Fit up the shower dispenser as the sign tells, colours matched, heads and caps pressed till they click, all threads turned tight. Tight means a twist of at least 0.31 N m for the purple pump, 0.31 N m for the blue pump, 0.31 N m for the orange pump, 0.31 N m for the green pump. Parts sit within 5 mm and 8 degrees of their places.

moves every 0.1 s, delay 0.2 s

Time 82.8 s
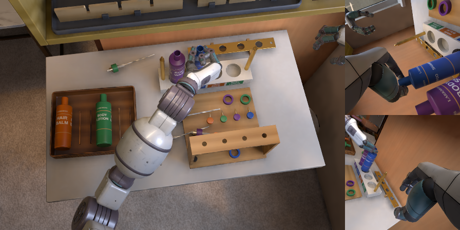C570 R625728388476595520428469562050t521523653i530593655m506593654e694674257 L526739396484526595401495485006t521459652i523422654m509444579e444768264

L500489500
L499491500501500497500
L498495501501500495500
L498500501501500495500
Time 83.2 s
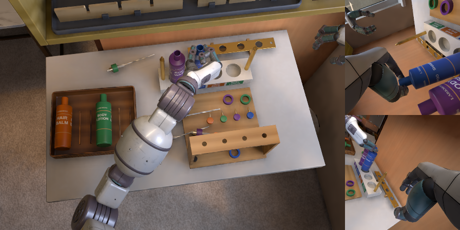C570 R625728388476595520428469562050t521523653i530593655m506593654e694674257 L526736396484527595401495485006t521459652i523422654m509444579e444767265

L498499501501500497500
hold
hold
hold
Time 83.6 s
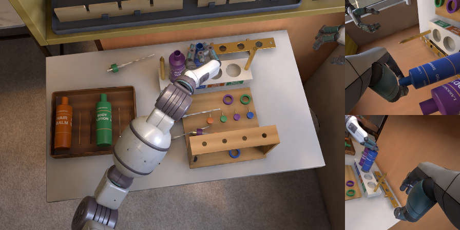C570 R625728388476595520428469562050t521523653i530593655m506593654e694674257 L525736397485526595401501485006t521459652i523422654m509444579e444768264

L502502499
L503504499
L503506498
L502506499
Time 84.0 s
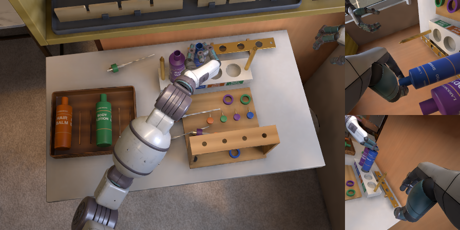C570 R625728388476595520428469562050t521523653i530593655m506593654e694674257 L525736397485526595401501485006t521459652i523422654m509444579e444769264

L502507499
L501507500
L500507499
L500505500
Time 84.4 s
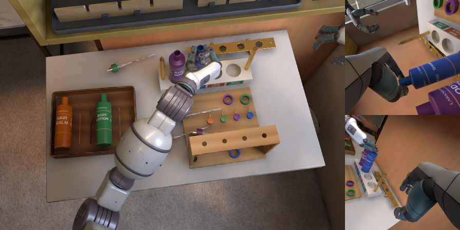C570 R625728388476595520428469562050t521523653i530593655m506593654e694674257 L526739396485526595401501485006t521459652i523422654m509444579e444770262

L500503500
hold
hold
L499503500499500499500
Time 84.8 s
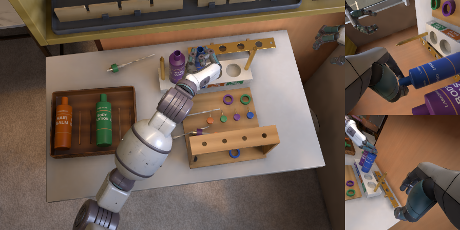C570 R625728388476595520428469562050t521523653i530593655m506593654e694674257 L526740396485526595401501485006t521459652i523422654m509444579e444770262

L498506500499500498500
L497508501
L497507501500500499500
hold
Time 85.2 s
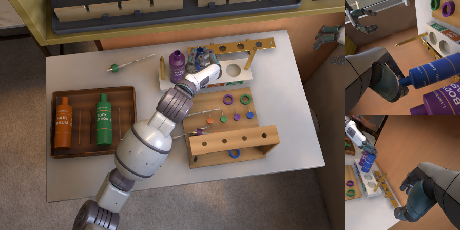C570 R625728388476595520428469562050t521523653i530593655m506593654e694674257 L526742396486527595401502485006t521459652i523422654m509444579e444770261

hold
hold
R497505505500502498500t500499500i500501500m500501500 Lt504476492i505527490
R493511511499504496500i500502500m500502500 Lt501492498i501509498
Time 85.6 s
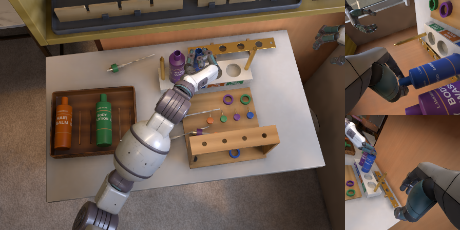C570 R625728388476595520428469562050t521523653i530593655m506593654e694674257 L525743397486527595401503485006t521459652i523422654m509444579e444771260

R487520521498508493500t500499500 Lt500500499i500499500
R483527530498512491500 Lt500500499
R479533536498514490500e480494539
R478535537498515490500e476490542 Lt499500500i500500499
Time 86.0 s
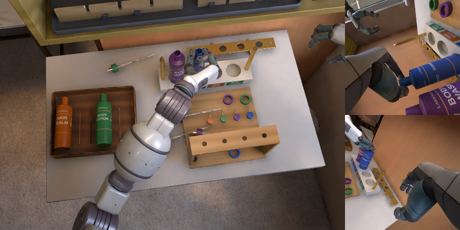C570 R622734394484597520431475568052t521522653i530595655m506595655e690674265 L525743396486527595401503484009t521461652i523420655m509444579e444771260

R479536538499516492500 L500494500t500502500i500498500e502500501
R480537537499517494500 L499485499500501499500t500509501i499493500m500501504
R481539536499517496500 L495476494498503497500t500510501i499492501m500500507
R481538536500517498500 L488470489495505496500t500506500i499496500m500500507
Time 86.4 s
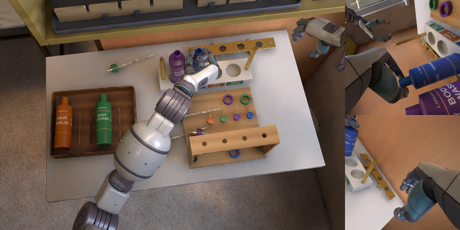C570 R615748409499598518444485582053t521522653i530595655m506595655e679671283 L525742397486527595401503485011t521463652i523418654m509444579e444771261

R482540534500517501500 L475478483490508494500t500502500m499500507
R482542532500517503500e467520534 L464488481486509494500i500502500m499501506e448474500
R483542530500517505500e469523528 L453500484483507496500i500501500m500500503
R484540526500516506500e470525525 L447505489481504499500m500500503
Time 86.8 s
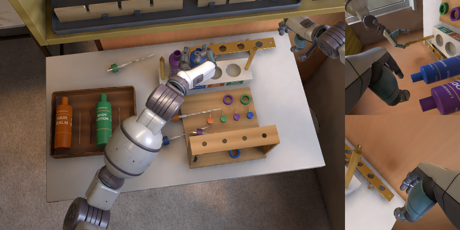C570 R608764422504599515465488593053t521522653i530595655m506595655e666677298 L519733391495536593401509492021t521471653i522413654m509445588e429763263

R489532519500512506500 L443510493479502501500
R494521513501508504500 L443510494479501502500
R497510506 L444511493479501502500m500500501
R499504502 L444512493479501502500e472475500
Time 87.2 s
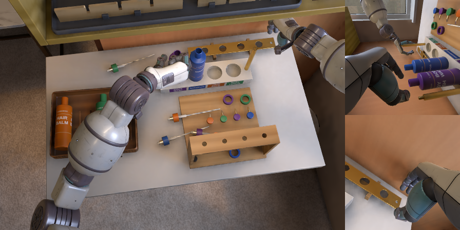C570 R602778431499599513483487598053t521522653i530595655m506595655e658684305 L501735387500556583401509494021t521471653i522413655m508445592e415754262

R500501500 L443513494479501502500e477477501
L443515495479501503500
L443516496479500503500
L444517496478499503500
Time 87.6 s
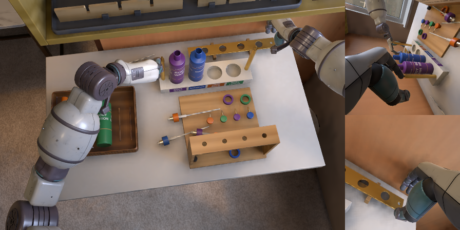C570 R601780433498599514486486598053t521522653i530595655m506595655e656686306 L476742383499579562400504494021t521471653i522413655m509446592e401742261

L445519497478498503500
L446520497479498503500
L446523498479498503500
L447524498479498503500
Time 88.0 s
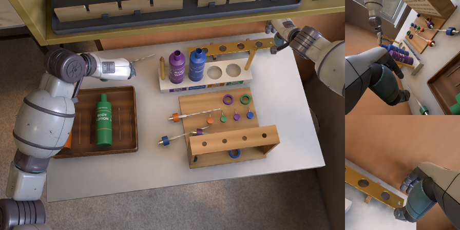C570 R601780433498599514486486598053t521522653i530595655m506595655e656686306 L457748380496591540400499493021t521471653i522413655m509446592e397735263

L448525499480498503500
L449525500480498504500
L449526500480497505500
L450526500480497505500
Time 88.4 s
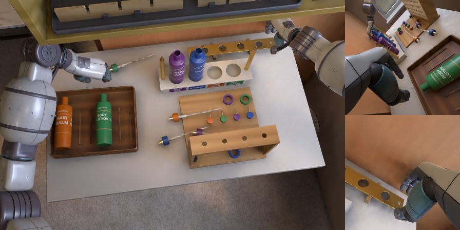C570 R601780433498599514486486598053t521522653i530595655m506595655e656686306 L432759378493599510401493492021t521471653i522413655m509446592e397727269

L450527500480497504500
L453526500482498504500
L464519499486498504500
L477513499491499504500
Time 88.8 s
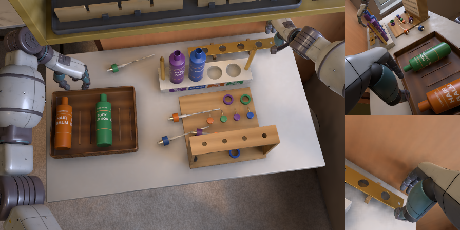C570 R601780433498599514486486598053t521522653i530595655m506595655e656686306 L414768377489598485401488491021t521471653i522413655m509446592e401721278

L489506500495500503500
L495503500
L499500500500500501500
hold
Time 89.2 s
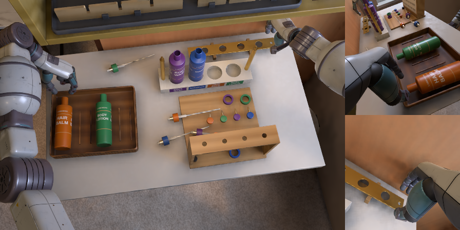C570 R601780433498599514486486598053t521522653i530595655m506595655e656686306 L403774376487595471402483491021t521471653i522413655m509446592e408715287

hold
R500506501
R499512502
R499517502
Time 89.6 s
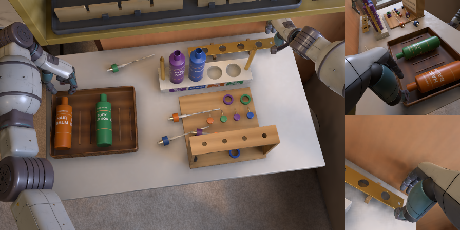C570 R601780433498599514486486598053t521522653i530595655m506595655e656687306 L403774376486595471402483491021t521471653i522413655m509446592e408715287

R499517503
R499515503
R499511502
R500505501500501500500 L500500500
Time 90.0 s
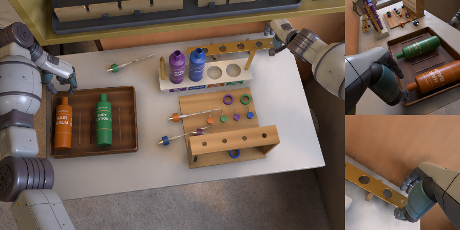C570 R601786434498599514486486598053t521522653i530595655m506595655e654690307 L403774376486595471402483491021t521471653i522413655m509446592e408715287

hold
hold
hold
R500500500t500502500i500497500m500498500
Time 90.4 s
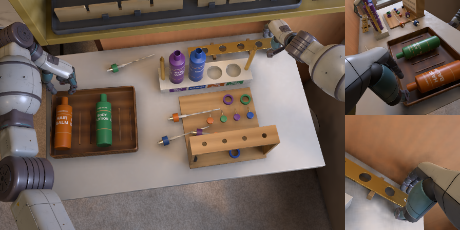C570 R601789434498599514487486598053t521522653i530595655m506595655e653692307 L403774376486595471402483491021t521471653i522413655m509446592e408715287

Rt500505500i500494500m500495500
Ri500494500m500495500
Rt500504500i500494500m500495500
Rt500504500i500497500m500495500
Rt500499500i500499500m500495500
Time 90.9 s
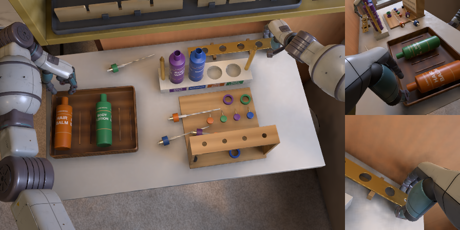C570 R601789434498599514487486598044t521526653i530590655m506590655e653691307 L403774376486595471402483491021t521471653i522413655m509446592e408715287

Rt500504499i500496499m500499499
Rt501511498i500491498m500498499
Rt502518496i500488497m500497498
Rt501518496i500488497m500495498
Rt501518497
